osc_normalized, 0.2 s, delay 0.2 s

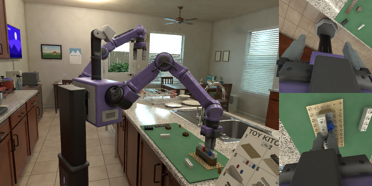R 353 -614 82, 0 -1 -100, -92 39 0, 14. L 480 95 526, 0 0 -100, 0 -100 0, 94. Base. Camera -521 -1046 523, 65 74 -18, 75 -66 3

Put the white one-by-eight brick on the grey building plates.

[0.000, 0.000, 0.000, 0.000, 0.000, 0.000, 0.23, 0.000, 0.000, 0.000, 0.000, 0.000, 0.000, -1.00, 0.000, 0.000, 0.000]
